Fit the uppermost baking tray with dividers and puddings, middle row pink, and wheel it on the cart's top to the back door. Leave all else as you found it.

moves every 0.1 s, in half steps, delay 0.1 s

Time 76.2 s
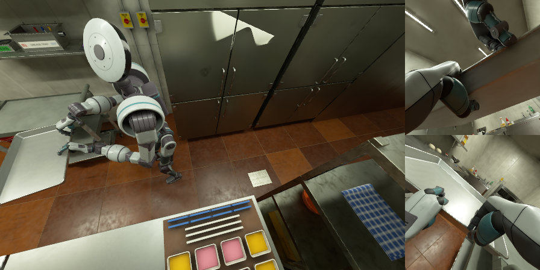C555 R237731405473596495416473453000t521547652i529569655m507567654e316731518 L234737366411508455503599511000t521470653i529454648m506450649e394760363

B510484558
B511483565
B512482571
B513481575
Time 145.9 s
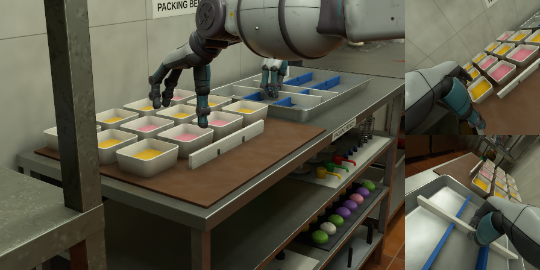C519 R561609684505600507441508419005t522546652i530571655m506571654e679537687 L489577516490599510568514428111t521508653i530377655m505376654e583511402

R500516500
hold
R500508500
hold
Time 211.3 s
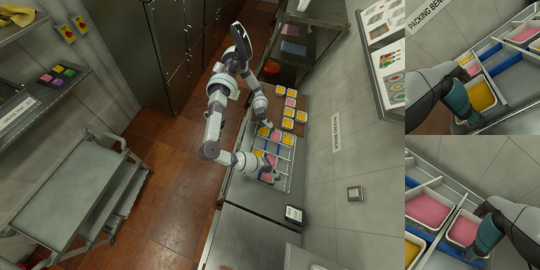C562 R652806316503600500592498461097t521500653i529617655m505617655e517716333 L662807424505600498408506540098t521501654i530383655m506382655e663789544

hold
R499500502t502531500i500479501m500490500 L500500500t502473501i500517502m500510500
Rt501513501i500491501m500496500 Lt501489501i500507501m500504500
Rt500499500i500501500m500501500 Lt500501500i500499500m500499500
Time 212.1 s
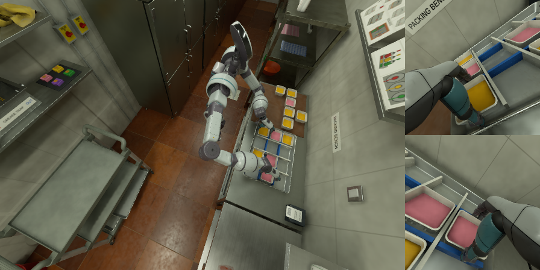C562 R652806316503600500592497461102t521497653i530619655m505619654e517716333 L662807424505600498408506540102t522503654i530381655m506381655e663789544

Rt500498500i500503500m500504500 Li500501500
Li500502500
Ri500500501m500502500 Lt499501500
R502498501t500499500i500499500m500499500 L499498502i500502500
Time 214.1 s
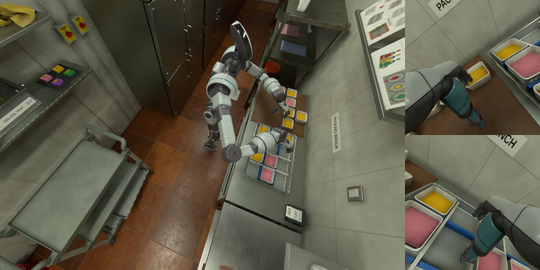C562 R688793377501600501592499461108t521494653i530622655m505622654e556732334 L705794467501600500408501539107t521506654i530378655m506378655e669772588

R556500595e593532530 L568498566
R557498596e593528536 L568496566
R559498595498498499500e594524541 L568498566
R556502595e593524546 L565502567
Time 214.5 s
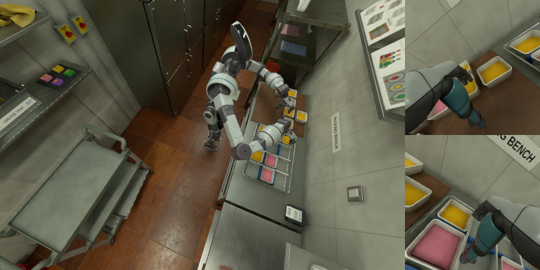C562 R700793398501600501592499461108t521494653i530622655m505622654e577739341 L719794481501600500408501539107t521506654i530378655m506378655e667765601

R556500595e592522550 L568500566
R557498596e592518555 L568498566499498502500
R559500595e589516558 L568500566
R557500594e586514563 L568500566
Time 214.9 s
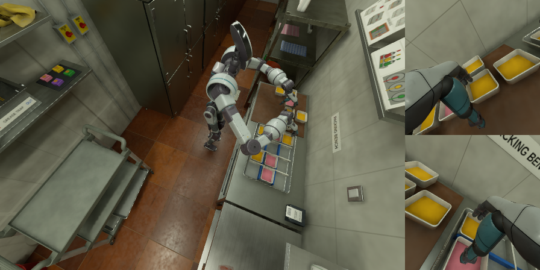C562 R713794419501600501592499462108t521494653i530622655m505622654e597743352 L734794496500600500407500538107t521506654i530378655m506378655e665759611

R556504595e582514567 L565502567
R556504595498498499500e580512571 L566502568
R557508594e577512574 L570510570
R554512591e569512575 L569518568500500500500
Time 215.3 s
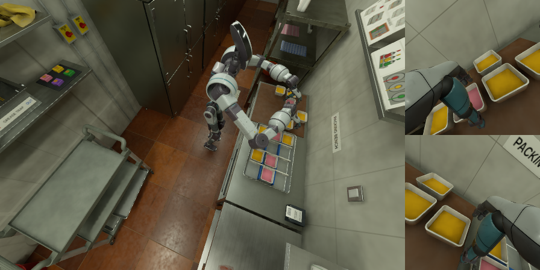C562 R725795440501600500593499463108t521494653i530622655m505622654e615746366 L749795511500600500407501538107t521506654i530378655m506378655e663753618

R537510561 L548512546
R513504522 L518502519
hold
hold
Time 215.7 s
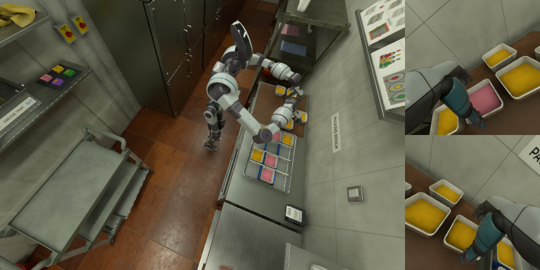C562 R732796451501600500593499463108t521494653i530622655m505622654e625748378 L758798519500600499407500538107t521506654i530378655m506378655e662751620

L500498497
R502500501
hold
hold
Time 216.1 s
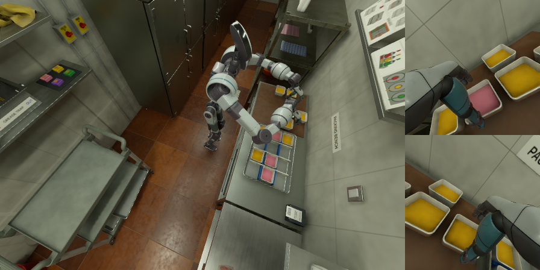C562 R731796451501600500593499463108t521494653i530622655m505622654e624748377 L757797519501600500407501538107t521506654i530378655m506378655e662751620

hold
hold
R500500497 L498500499
R498502496 L498500496
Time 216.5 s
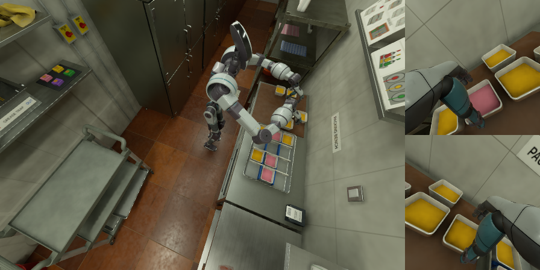C562 R731796451501600500593499463108t521494653i530622655m505622654e625748377 L757797519501600500407501538107t521506654i530378655m506378655e662751620

hold
hold
hold
R503514500t500498501i500502500m500502500 L500514497t500502500i500499500m500498500
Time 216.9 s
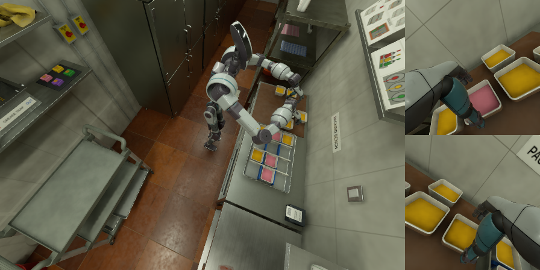C562 R731796450501600500593499463108t521494653i530622655m505622654e624748377 L757797518501600500407501538107t521506654i530378655m506378655e662751620

R507530500500498500500 L502530494500500503500
R504536501 L501538496
R503530500 L504530498
R500524500500500500500 L502524501
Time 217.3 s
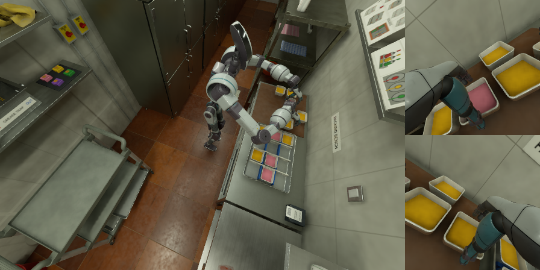C562 R732801450501600500593499464111t521492653i530624655m505624655e624751378 L757802517499600500407499538111t521508654i530377655m506377655e662753619

R499520502 L499520502
R500510500
L498504499
hold
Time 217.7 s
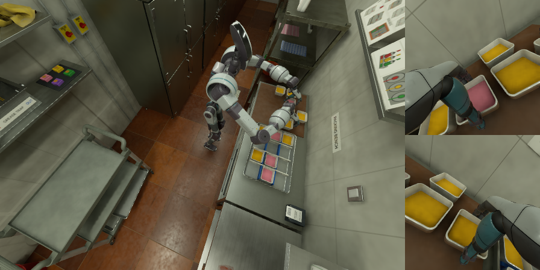C562 R732806450501600500593499464111t521492653i530624655m505624654e623753378 L757806517499600500407500538111t521508654i530377655m506376655e661755618

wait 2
L500500500
R502500501 L502500501
L502502501
R500500503 L502502501
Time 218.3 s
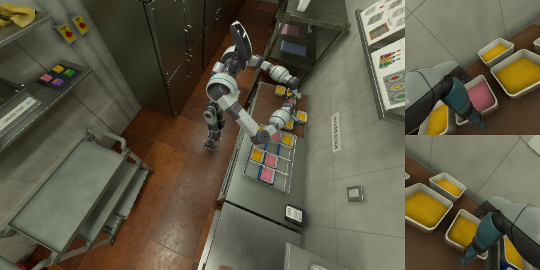C562 R732806450501600500593499464111t521492653i530624655m505624654e623753379 L757807517499600500407500538111t521508654i530377655m506376655e661755618

hold
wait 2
Rt501502500i500497500m500497500 Lt500498500i500502500m500503500
Rt501504500i500496500m500495500 Lt500497500i500504500m500505500
Ri500496500
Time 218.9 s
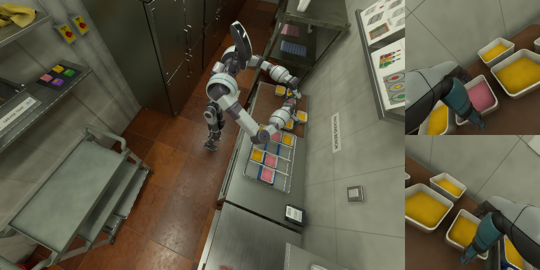C562 R732806450501600500593499464110t521493654i530623655m505623654e623753379 L757807517499600500407500538110t521507654i530377655m506377655e661755618

Rt500503500i500496500m500495500 Lt500497500i500503500m500505500
Rt500504500i500496500m500495500 Lt500497500i500503500m500505500
R500500500t500505501i500498501m500498500 Lt500501500i500499500m499500500
Rt500518502i500490501m500495500 Lt500489502i500506501m500503500
Rt500532502i500482502m501491500 Lt501475502i500514502m500507500
Rt501535501i500479501m501489500 Lt501465501i500521501m500512500
